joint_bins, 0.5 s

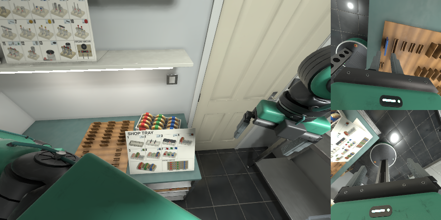R joints 108 41 -81 126 -67 98 -92, 403 -131 525, 0 0 -100, 0 -100 0, 110. L joints 35 113 -108 110 89 -18 -66, 97 665 126, 0 1 -100, 86 51 0, 27. Torso joints 874. Base. Head 26 43. Camera 127 38 810, 66 32 -68, 44 -90 0

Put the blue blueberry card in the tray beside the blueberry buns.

128 128 128 128 128 128 128 255 126 111 119 116 120 141 139 39 128 128 128 128 128 128
